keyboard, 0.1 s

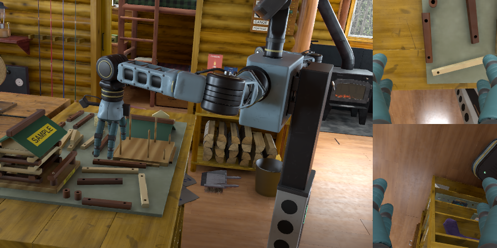R 425 494 1974, 0 100 0, 19 0 -98, 112, tips 19 -66 131, 19 66 131, -19 66 131, -19 -66 131. L -180 425 979, -2 100 2, 12 -2 99, 112, tips 19 66 131, 19 -66 131, -19 -66 131, -19 66 131. Base. Camera 629, 3 34 94, 100 -8 0

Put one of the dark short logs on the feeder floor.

L> a1 f11 s2 q1
